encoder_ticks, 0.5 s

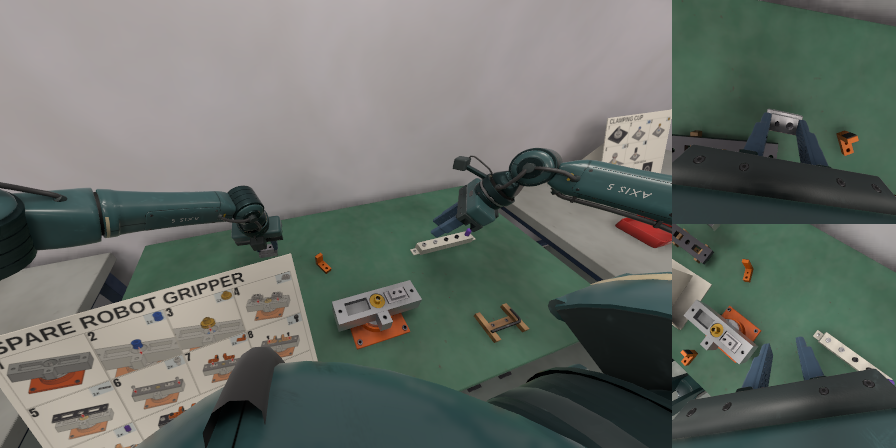R joints 70 93 -77 113 -76 57 -34, 410 -376 1055, 33 37 -87, 75 -66 1, 34. L joints 93 12 -117 77 -99 55 65, 567 39 949, 31 -4 -95, -11 -99 0, 36. Torso joints 492. Base. Head -17 43. Camera 109 -24 1426, 70 -22 -68, -29 -96 0
2848,3106,1171,3339,1184,2700,1663,34,3102,2188,712,2924,923,2676,2785,36,492,0,0,2048,1853,2536

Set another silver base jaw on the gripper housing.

2854,3107,1168,3340,1185,2704,1664,34,3113,2180,760,2920,992,2664,2505,0,491,0,0,2048,1854,2537
